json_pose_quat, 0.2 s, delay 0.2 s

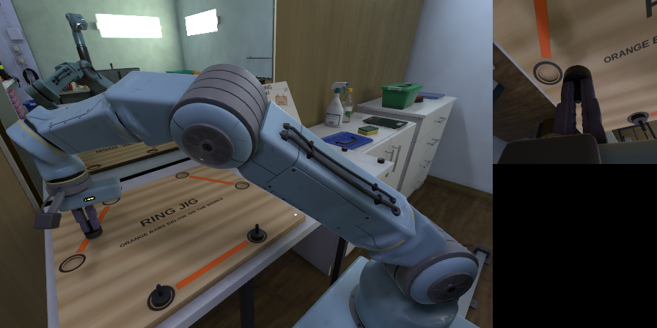R 523 427 87, -1 0 -100, -24 -97 1, 6. Base. Camera 25 400 399, 70 -56 -44, -63 -77 -3
{"arm": {"position": [0.523, 0.427, 0.087], "rotation": [0.002, 0.993, -0.119, -0.003], "gripper": 0.006}, "base": [0.000, 0.000, 0.000]}

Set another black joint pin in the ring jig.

{"arm": {"position": [0.525, 0.478, 0.077], "rotation": [-0.001, 0.992, -0.123, -0.002], "gripper": 0.000}}
